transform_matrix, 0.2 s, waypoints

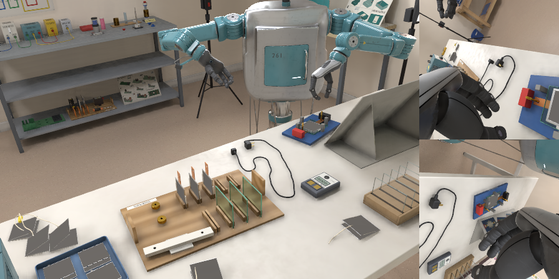R 493 -281 271, 80 42 -43, -59 70 -41, 22, tips 15 29 125, 24 65 125, 6 66 125. L 444 98 184, 25 7 -97, -28 96 0, 22, tips 15 -28 124, 24 -65 125, 7 -66 125. Base. Camera 1803 -248 785, -86 -7 -50, -4 100 -6
right matrix: -0.123 -0.586 0.801 0.493 -0.583 0.696 0.420 -0.281 -0.803 -0.415 -0.427 0.271; gripper: 0.022; thumb: 0.015 0.029 0.125; index: 0.024 0.065 0.125; middle: 0.006 0.066 0.125
left matrix: -0.927 -0.282 0.248 0.444 -0.274 0.959 0.070 0.098 -0.258 -0.003 -0.966 0.184; gripper: 0.022; thumb: 0.015 -0.028 0.124; index: 0.024 -0.065 0.125; middle: 0.007 -0.066 0.125
base: 0.000 0.000 0.000

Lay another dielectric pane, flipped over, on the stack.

right matrix: -0.123 -0.587 0.800 0.493 -0.582 0.696 0.421 -0.281 -0.804 -0.414 -0.428 0.271; thumb: 0.015 0.029 0.124
left matrix: -0.927 -0.285 0.245 0.445 -0.276 0.958 0.071 0.098 -0.255 -0.002 -0.967 0.183; index: 0.024 -0.064 0.125
base: 0.058 -0.116 0.042
